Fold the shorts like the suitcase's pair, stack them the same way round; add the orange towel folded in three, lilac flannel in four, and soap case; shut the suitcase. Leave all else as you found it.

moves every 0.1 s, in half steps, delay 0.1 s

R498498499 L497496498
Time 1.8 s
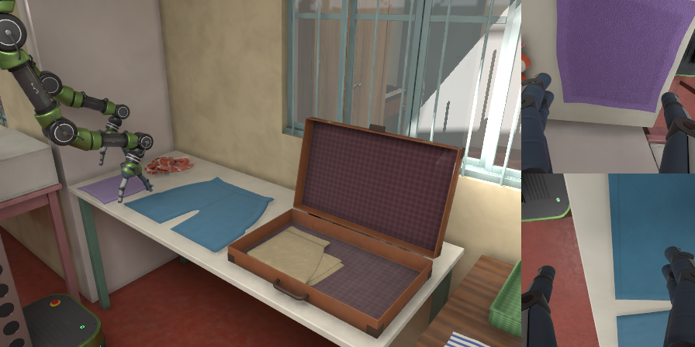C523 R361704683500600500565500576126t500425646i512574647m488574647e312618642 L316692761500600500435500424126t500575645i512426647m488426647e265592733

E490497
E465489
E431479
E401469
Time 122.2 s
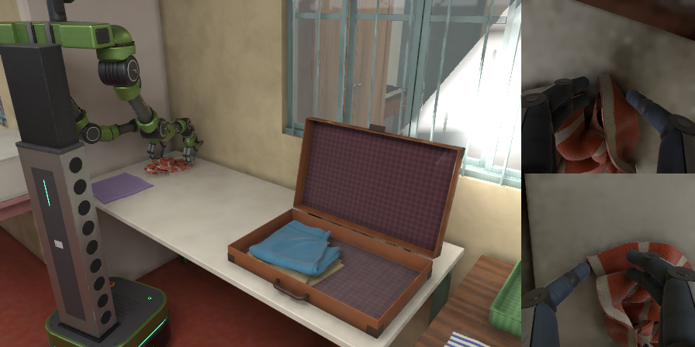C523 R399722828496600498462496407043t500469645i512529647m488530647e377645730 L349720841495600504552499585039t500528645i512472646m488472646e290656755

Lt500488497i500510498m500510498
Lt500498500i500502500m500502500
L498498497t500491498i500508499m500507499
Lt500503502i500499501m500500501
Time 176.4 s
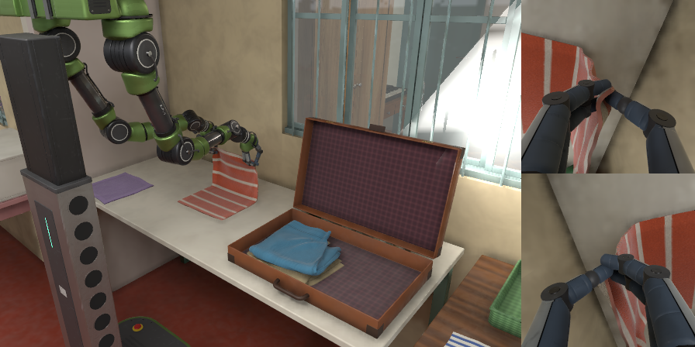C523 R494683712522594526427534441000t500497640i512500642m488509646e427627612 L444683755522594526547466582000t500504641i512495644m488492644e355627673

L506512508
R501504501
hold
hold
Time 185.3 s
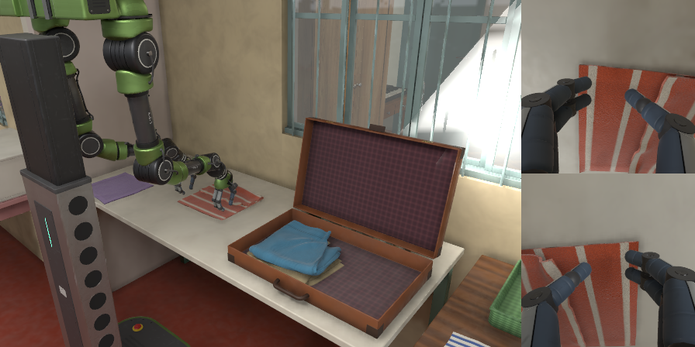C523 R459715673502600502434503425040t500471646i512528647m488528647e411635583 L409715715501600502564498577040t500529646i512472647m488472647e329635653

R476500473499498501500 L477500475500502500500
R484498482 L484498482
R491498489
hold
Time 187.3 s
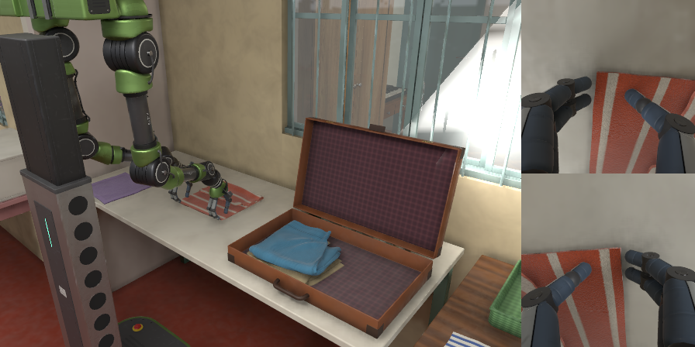C523 R455723669502600502434503425040t500471646i512528647m488528647e410635581 L406723711502600502563497577040t500529646i512472647m488472647e327635651

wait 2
R499500499 L499500499
R499504499 L499502499
R500506500 L499504499
R500506500 L499504499
R500506500 L499504499
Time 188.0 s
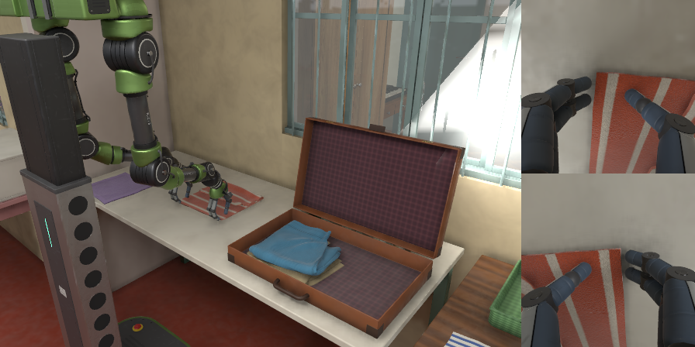C523 R455724669502600502434503425040t500471646i512528647m488528647e410635581 L406723711502600502563497577040t500529646i512472647m488472647e328635651

R499506499
R499504499 L499502499
R499504499 L499502499
R499506499 L499504499
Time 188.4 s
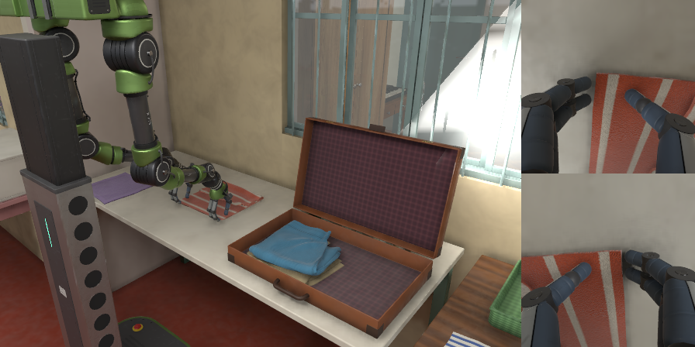C523 R455725669502600502434503425040t500471646i512528647m488528647e410635582 L406724711502600502563497577040t500529646i512472647m488472647e328635651

R500506500 L500504500
R499506499 L500504500
L500504500
R499504499500500500500t500499500
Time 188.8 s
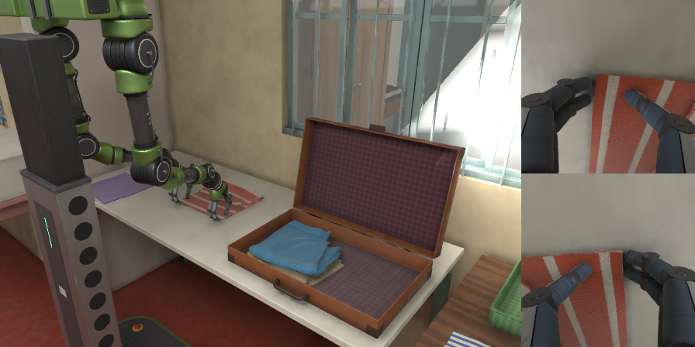C523 R455725669503600503434504425040t500471646i512528647m488528647e410635582 L406725711502600502563497577039t500529646i512472647m488472647e328635652

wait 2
Rt500503499i500497499m500497499 Lt500497499i500502499m500502499
R500504500t500511497i500492498m500492498 L500502500t500493499i500505499m500506499
Rt500520493i500485496m500484496 L501502501501500499500t500496499i500503499m500503499
R500504500501500499500t500529488i500478493m500477493 L501502501t500486496i500511498m500511498
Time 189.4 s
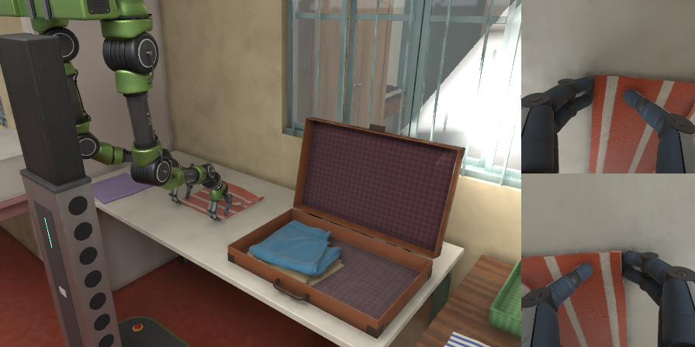C523 R455726670503600503434504425029t500477644i512523645m488523645e410635583 L406725711502600502563497577033t500525645i512475646m488475646e328635652

R500502500t500525488i500478492m500478492 L501502501t500499500i500501500m500501500
R501500501t500513495i500487496m500487496 Lt500488497i500509498m500510498
R503500503t500504501i500493500m500494500 L501500501t500479491i500517494m500518494
R503504503501500499500t500499503i500498501m500498501 L501502501501500499500t500475488i500521492m500521492
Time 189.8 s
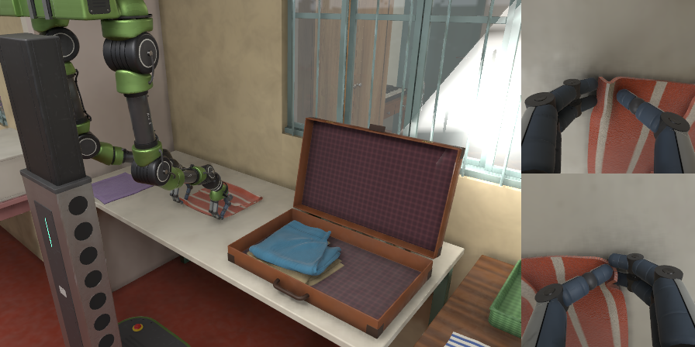C523 R456726670503600503434505425000t500496637i512509642m488509642e411635583 L407726711503600503563496577015t500515642i512483644m488483645e329635652

R503506503t500498503i500499501m500499501 L503502503t500481491i500517494m500517494
R501506501t500493504i500503501m500503501 L503502503t500490496i500510497m500510497
Rt500489506i500506503m500505503 L503502503501500499500t500492498i500508499m500509498
R501506501501500499500t500488506i500507503m500506503 Lt500493498i500507498m500507498
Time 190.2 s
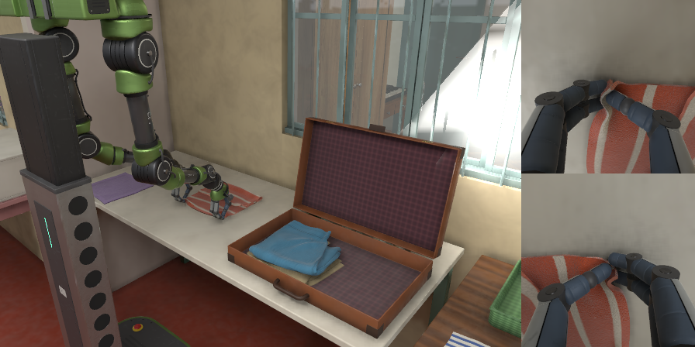C523 R456726671504600504434506425001t500492641i512510644m488511644e411635584 L407726712503600504563495577000t500506640i512491643m488491643e330635653

Rt500494503i500503502m500503502 L500502503t500490496i500509497m500510496
R501508499t500502500i500497500m500497500 L501504504503500500500t500491497i500508497m500509497
R501506499t500512495i500489496m500489496 Lt500485492i500514494m500515494
R503506500500500500500t500521488i500482492m500482492 L503504503t500484491i500515493m500516493
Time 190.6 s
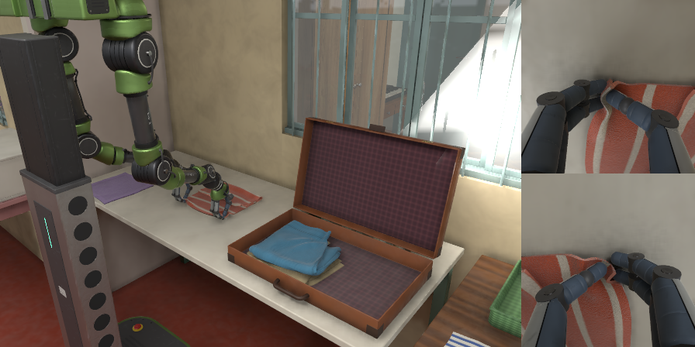C523 R457726671505600505434507425002t500491642i512510645m488511645e411635584 L408726713504600505563494577000t500505641i512491644m488490644e330635653

R500504500t500522487i500481491m500481491 Lt500481488i500518491m500519491
R500502500501500499500 L501502501501500499500t500480488i500519491m500520491
R501502501m500481491 L501502501
R503504503i500487493 L500502503
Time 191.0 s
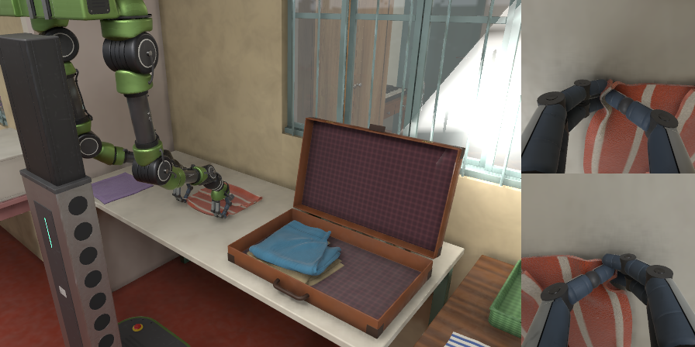C523 R457726671505600505434507425000t500498639i512502642m488508643e411635584 L408726713504600505563493577000t500505640i512491644m488491644e330635653

Rt500518489 L500502503
L501504501
hold
Ri500486493
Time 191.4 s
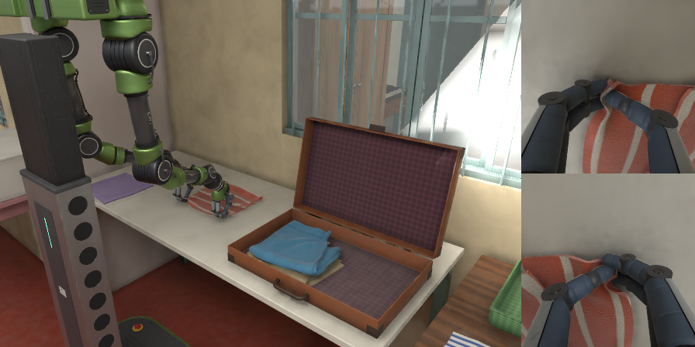C523 R458726672505600506434508425000t500499639i512502642m488508644e411635584 L409726713504600506563493577000t500505640i512492644m488491644e330635653

Rm500480491
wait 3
R501496501500502500500 L501496501
R504486504 L503486506500498500500
R507474507500502500500 L506474508
R510462510499502501500t500519488i500486492m500480490 L509462511497498500500m500520490
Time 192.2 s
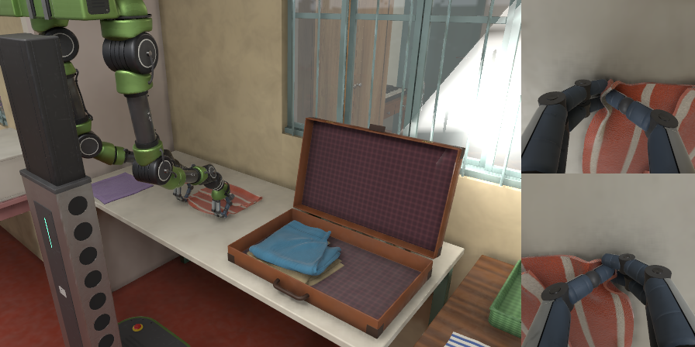C523 R458725672505600505434507425000t500498640i512501642m488507644e411635584 L409725714504600505563493577000t500505641i512492644m488491644e330635653

R511458511497502503500 L510458513t500479487
R513456515497502503500 L513458515497498503500
R514458517497502503500 L514460520497498503500
R517462520497502503500 L516460521497498503500
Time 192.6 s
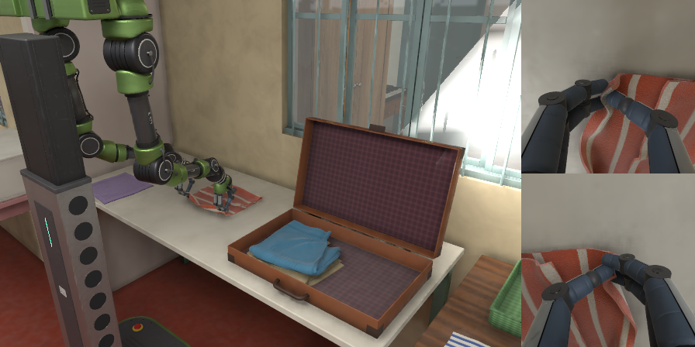C523 R461717675503600504433505426000t500498640i512501642m488507644e412635586 L412717717503600504562495578000t500505641i512492644m488491644e332635654

R519464521497500503500 L517462522497500503500
R519466521497500503500 L519464521497500503500
R520466522497500503500 L520466522497500503500
R521468524496500501500 L521468524497500503500
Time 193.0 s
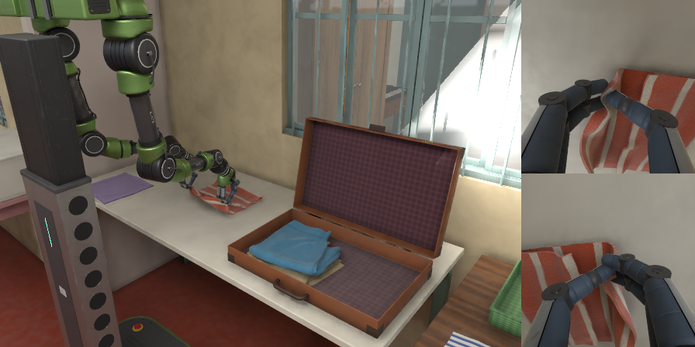C523 R464712679502600502432503426000t500498640i512501642m488507644e414634590 L415712721502600502562497578000t500505641i512492644m488491644e335634657

R523470528494500503500 L521470527496500504500
R524472530 L523474528
R526476531496500504500 L526476531494500503500
R526480528 L526480531
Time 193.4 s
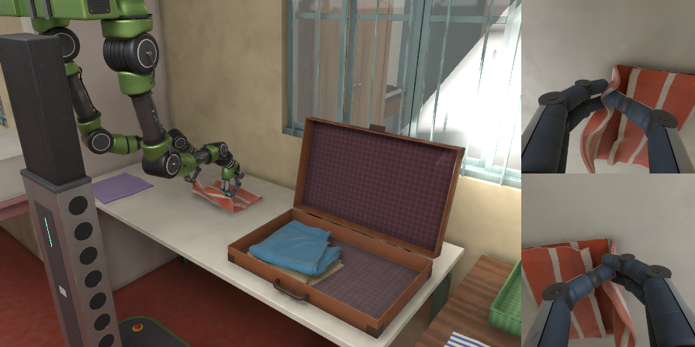C523 R469706685499600499432499426000t500498640i512501642m488507644e418633597 L419706727499600499562501578000t500505641i512492644m488491644e341633662

R527480529497500503500 L527480532497500503500
R526482531497500503500 L524484530497500503500
R521486527497500503500 L523486525497500503500
R517490520 L517490520
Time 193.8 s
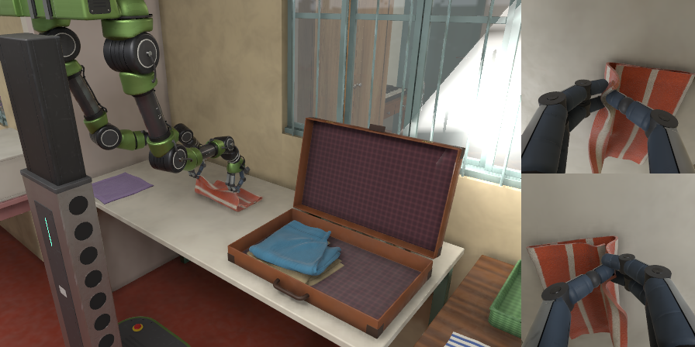C523 R474703690497600497432496426000t500498640i512501642m488507644e422630604 L424703732498600497562504578000t500505641i512492644m488491644e348630667

R510494510 L509494511
hold
L499498499
hold
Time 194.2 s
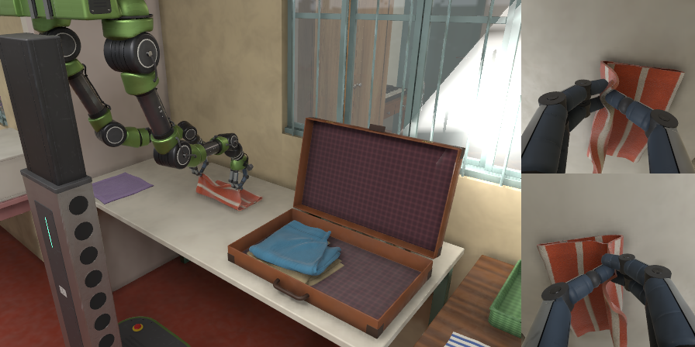C523 R475703692497600497432496426000t500498640i512501642m488507644e424630606 L425703734497600496562505578000t500505641i512492644m488491644e349630669

hold
R499500499
hold
R499500499
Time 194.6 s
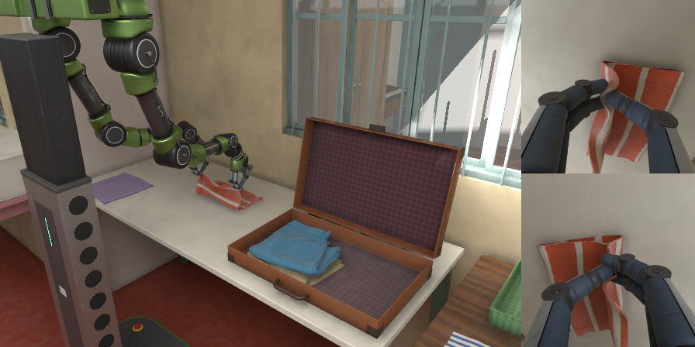C523 R475703692497600497432496426000t500498640i512501642m488507644e424630606 L425703734497600496562505578000t500505641i512492644m488491644e349630669

R499500499 L500500500
hold
hold
L499498499
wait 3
L499496499
Re503510503 Le501510501
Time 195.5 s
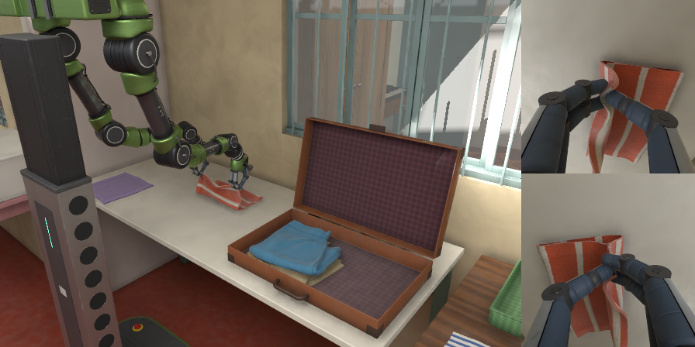C523 R475703692497600497432496426000t500498640i512501642m488507644e424630606 L426703734497600496562505578000t500505641i512492644m488491644e350630669

R499496499e501520501 Le501520501
Re500530500 Le500530500
Re500534500 Le500534500
Re500538500 Le500538500
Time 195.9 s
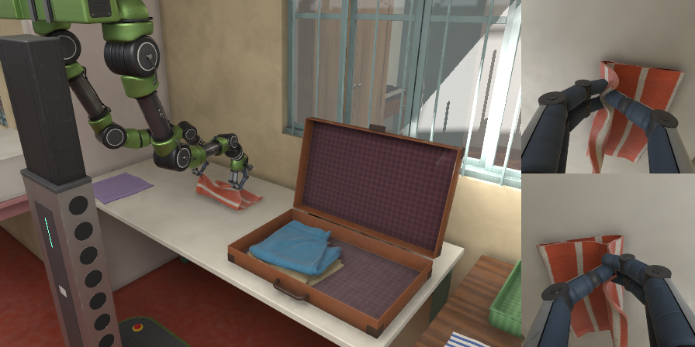C523 R475703692497600497433496426000t500498640i512501642m488507644e423634605 L426703734497600496562505578000t500505641i512492644m488491644e349634669

Re501542501 Le500544500
Re501546501 Le501546501
R499498499499500501500e503548503 Le501548501
Re501548504 Le503548503
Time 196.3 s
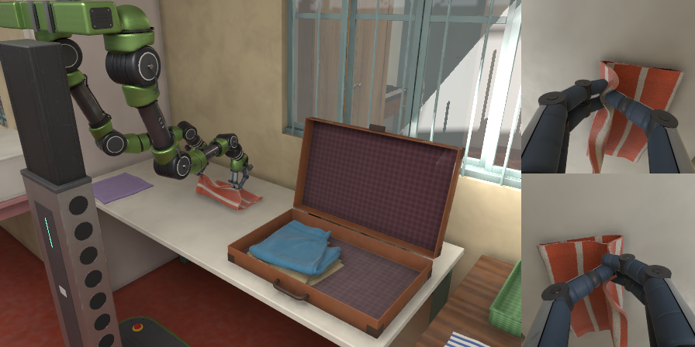C523 R475703692497600497432496426000t500498640i512501642m488507644e423643604 L426703734497600496562504578000t500505641i512492644m488491644e348643668

Re503548506 L499498499499500501500e504548504
Re501548504 Le504548504
Re503548506 Le504548504
Re503548506 Le504548504
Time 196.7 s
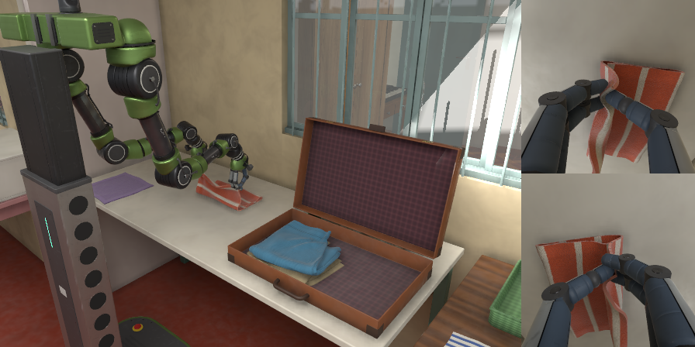C523 R475703692497600496433495426000t500498640i512501642m488507644e423652605 L425703734497600496562505578000t500505641i512492644m488491644e349651668

Re504544507 Le506544506
Re504538507 Le506538506
Re504532507 Le506532506
R499500499e503526506 L499500499e504526504
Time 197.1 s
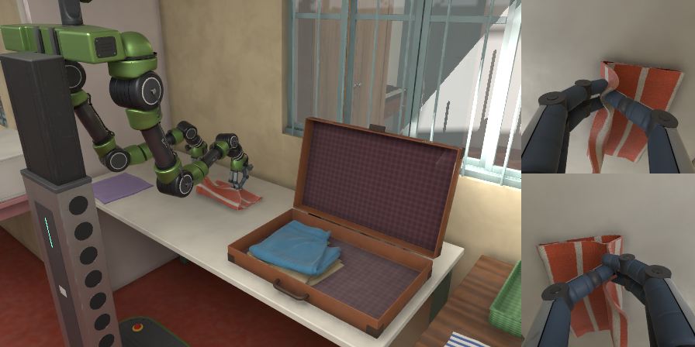C523 R475703692497600496433495426000t500498640i512501642m488507644e424659606 L426703734497600496562505578000t500505641i512492644m488491644e349659669

Re503520506 Le504520504
hold
hold
hold
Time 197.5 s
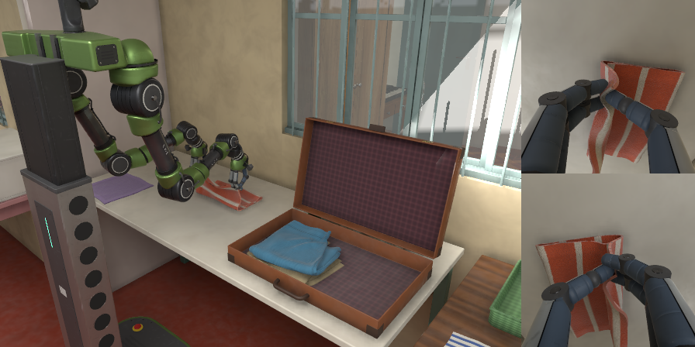C523 R475703692497600496433495426000t500498640i512501642m488507644e424662606 L426703734497600496562505578000t500505641i512492644m488491644e350662669

hold
R504502504 L503504503
R510506510 L507506507
R517508520 L513510515
R523512525 L519514521
